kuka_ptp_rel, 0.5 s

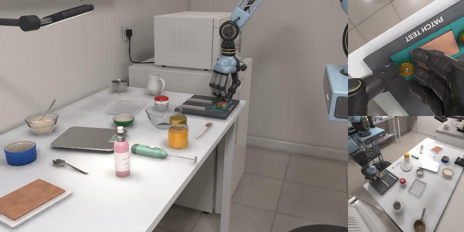R joints 62 44 35 116 135 -34 131, 544 -325 55, 0 0 -100, 60 80 0, 19, tips 0 -21 175, 30 17 177, 0 22 178, -30 18 177. Torso joints 482. Camera 264 1147 492, 32 -89 -34, -94 -34 0

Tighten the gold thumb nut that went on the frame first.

PTP_REL {A1 -7.67, A2 -2.86, A3 -9.81, A4 -0.02, A5 11.52, A6 4.02, A7 31.42}
GRIP(2.7)
